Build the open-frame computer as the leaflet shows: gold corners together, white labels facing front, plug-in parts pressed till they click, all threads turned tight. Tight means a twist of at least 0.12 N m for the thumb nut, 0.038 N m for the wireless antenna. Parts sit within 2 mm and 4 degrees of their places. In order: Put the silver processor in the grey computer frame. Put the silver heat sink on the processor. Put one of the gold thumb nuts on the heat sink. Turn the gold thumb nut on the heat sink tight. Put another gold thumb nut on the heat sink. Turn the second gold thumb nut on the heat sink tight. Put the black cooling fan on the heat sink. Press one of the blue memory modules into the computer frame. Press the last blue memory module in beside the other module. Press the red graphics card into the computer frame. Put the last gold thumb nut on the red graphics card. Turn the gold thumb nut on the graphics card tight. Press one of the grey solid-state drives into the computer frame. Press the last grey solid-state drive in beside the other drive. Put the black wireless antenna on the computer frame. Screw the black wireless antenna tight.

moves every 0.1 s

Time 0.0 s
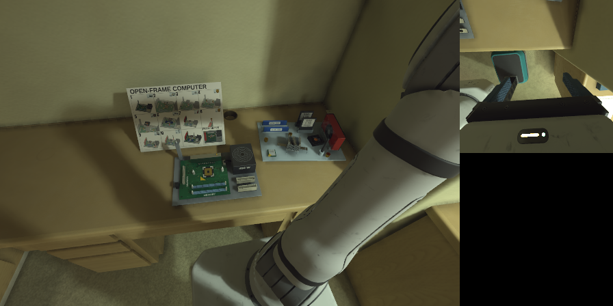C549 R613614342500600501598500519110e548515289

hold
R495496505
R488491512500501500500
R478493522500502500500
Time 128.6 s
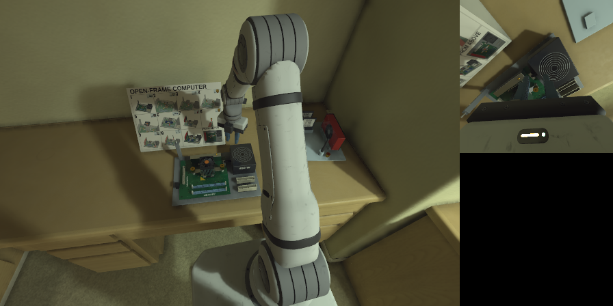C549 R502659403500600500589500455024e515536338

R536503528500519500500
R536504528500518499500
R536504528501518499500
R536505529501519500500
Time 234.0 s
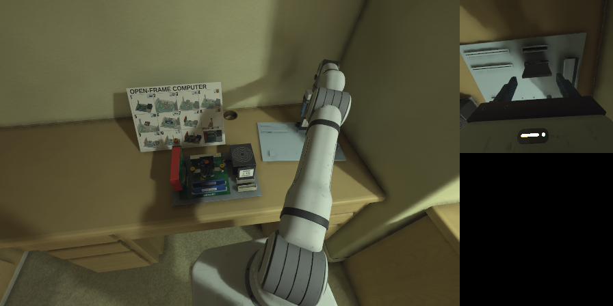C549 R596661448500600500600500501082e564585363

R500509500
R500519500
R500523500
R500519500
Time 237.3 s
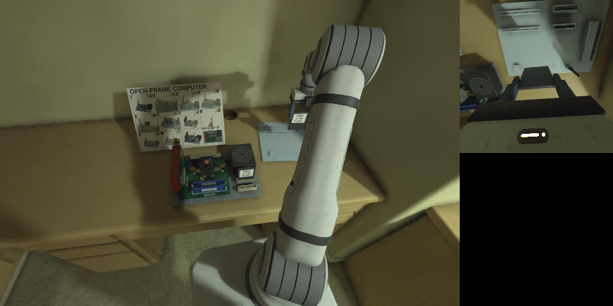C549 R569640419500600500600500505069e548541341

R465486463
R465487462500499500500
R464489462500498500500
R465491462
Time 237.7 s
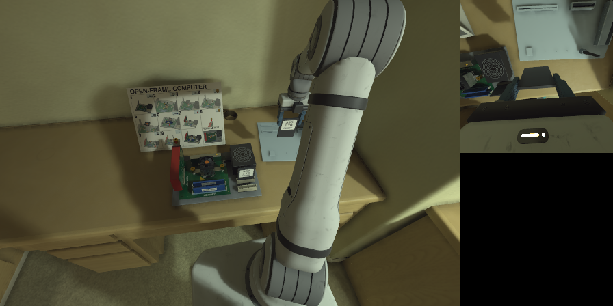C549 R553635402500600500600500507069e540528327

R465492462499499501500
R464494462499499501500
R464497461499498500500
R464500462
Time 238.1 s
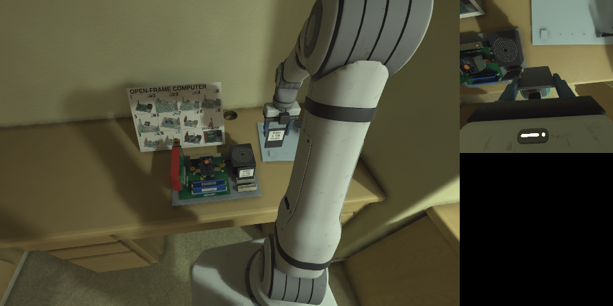C549 R538634385500600500600500509069e533520313

R464503462500499501500
R465507462500498501500
R466512463
R468521466
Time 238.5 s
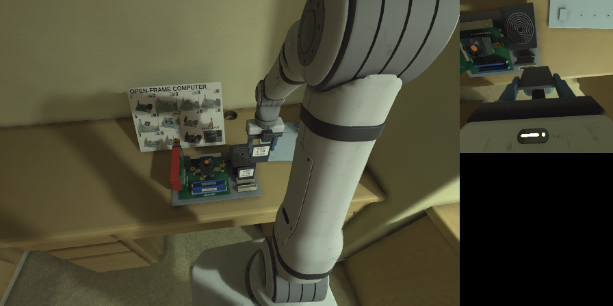C549 R523638369500600500599500511069e527516302

R472530470499499501500
R480538479
R488543488
R494540495500499500500
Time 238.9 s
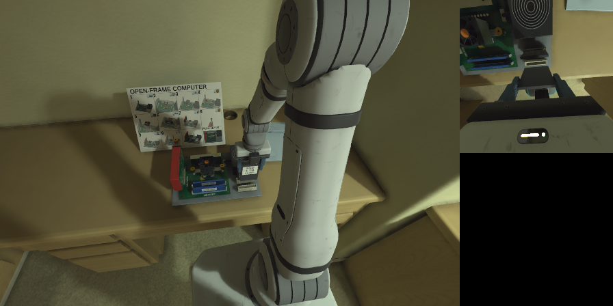C549 R515655361500600499599501512069e523518309

R498532498
R500521499
R501512500
R501505500
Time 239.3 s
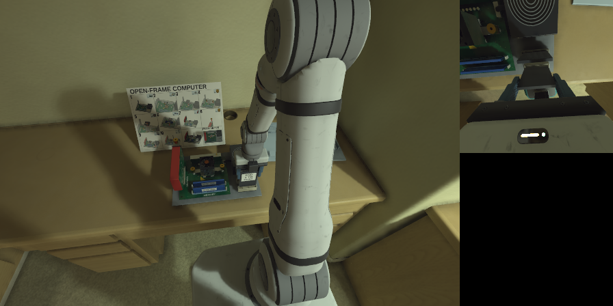C549 R515664360500600499599500513069e522522318

hold
hold
hold
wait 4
R500502500
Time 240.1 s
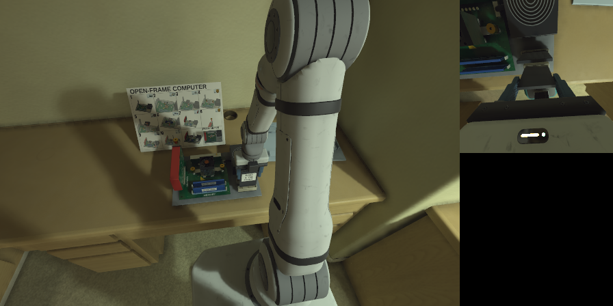C549 R515664360500600499599500513069e522523319

R500504500
R500505500
R500505499
R500506499
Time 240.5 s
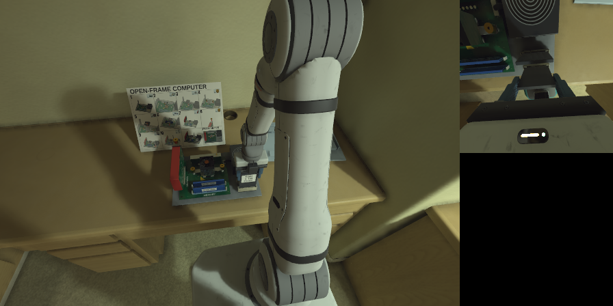C549 R515666360500600499599500513069e522524321

R500507500
R500507500
R500506500
R500504500
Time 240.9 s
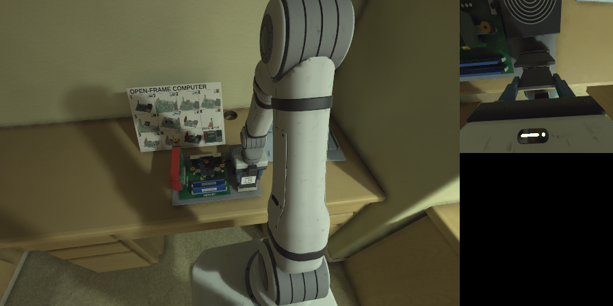C549 R515669360500600499599500513069e521525323

hold
hold
hold
R500502500
R500506500
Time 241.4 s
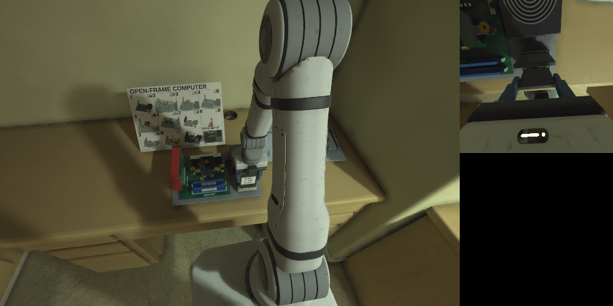C549 R515670360500600499599500513069e521526324

R500507500
R500507499
R500508499
R500511500499500500500
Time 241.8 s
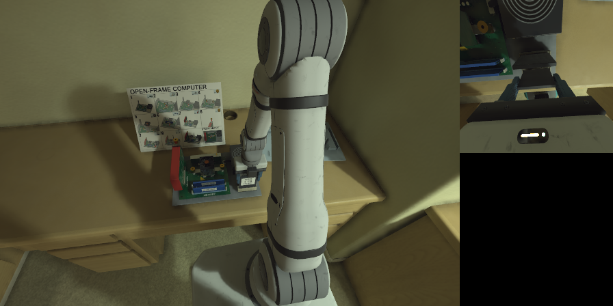C549 R515671361500600500599500513069e521527326

R499513500
R499514500
R500515500
hold
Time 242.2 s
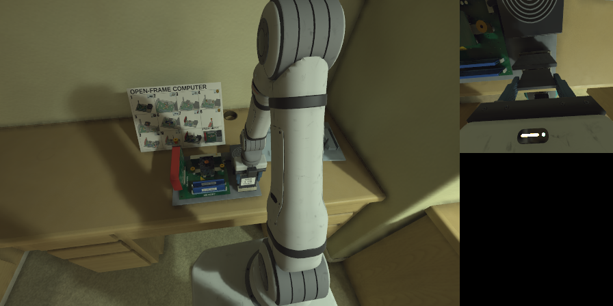C549 R515672361500600499599500513070e521527328

hold
hold
R500508500
R500503500
R500500500
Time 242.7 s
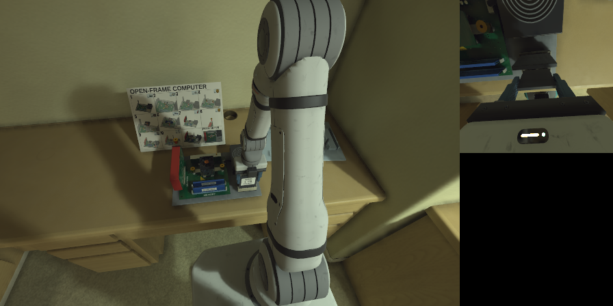C549 R515672360500600499599500513069e521527327

R500498500
R500497500
hold
hold
R500498500500500500510
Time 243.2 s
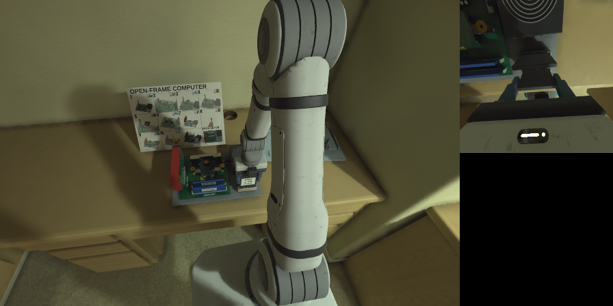C549 R515672360500600499599500513069e521527326

R500499500
R500500500
hold
hold
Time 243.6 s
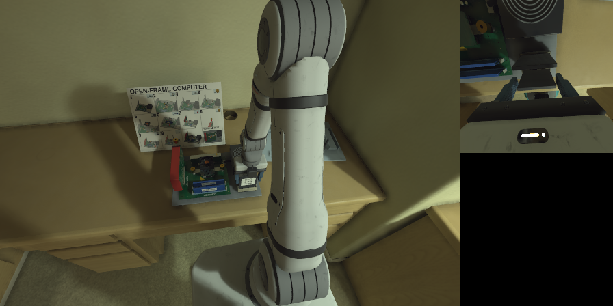C549 R515672360500600499599500513079e521527326

hold
R500489499
R500477500
R500467499
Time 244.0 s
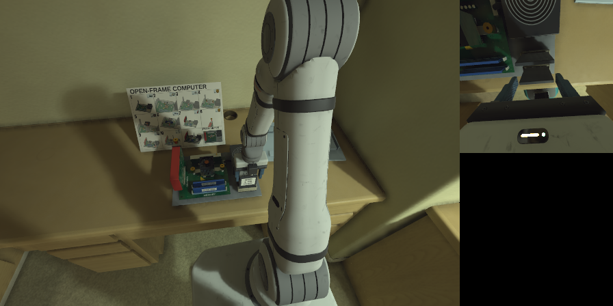C549 R515665360500600499599500513079e521524322

R503462501499501500500
R516464509499504500500
R531470517500507500460
R542480522500509500460
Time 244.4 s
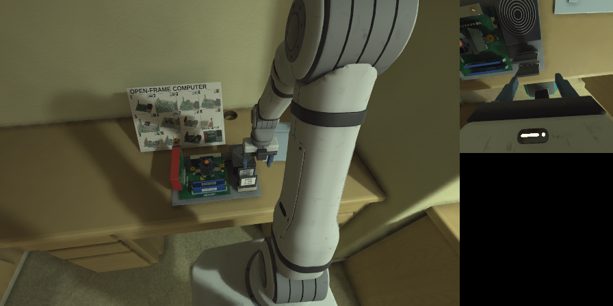C549 R524651365499600499600501505073e526518310

R546487525500510500460
R548492526500510499460
R549495526500509499468
R549498526500509499500
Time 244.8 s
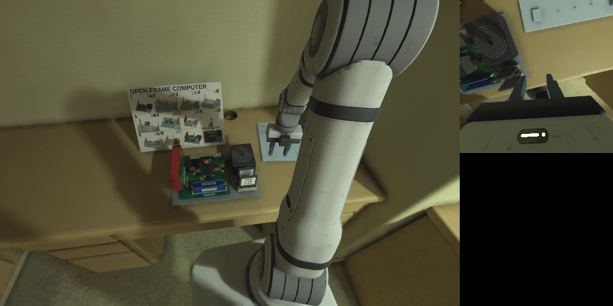C549 R545647376499600499600501491037e534520314

R548499527500509499500
R548501527500509499500
R549502526501509499500
R549503525501509499500
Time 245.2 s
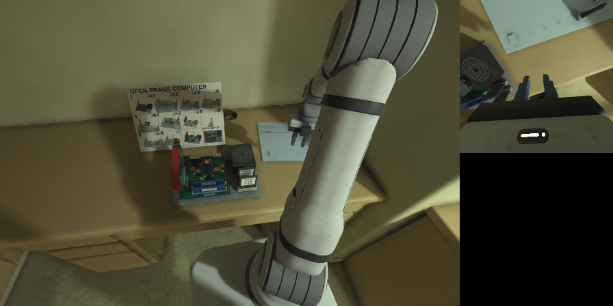C549 R566647388499600500597501478027e544525322

R549504526500509500500
R548506526500509500500
R548508526500509499500
R548509525501509499500
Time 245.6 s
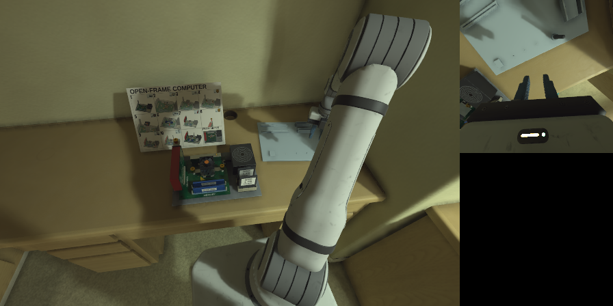C549 R587650399499600499594500465027e555534331

R546512525501510499500
R542515523500510499500
R536518520500508499500
R524518513501506499500
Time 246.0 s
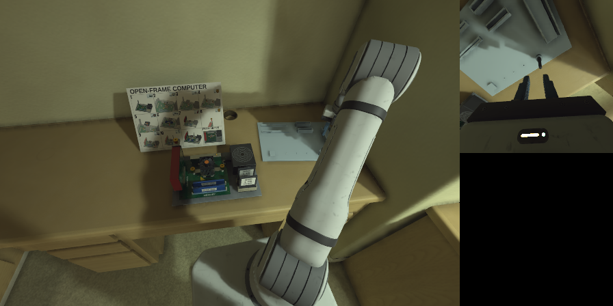C549 R604657408499600499588500453027e566547340

R513516507
R505509503
hold
hold
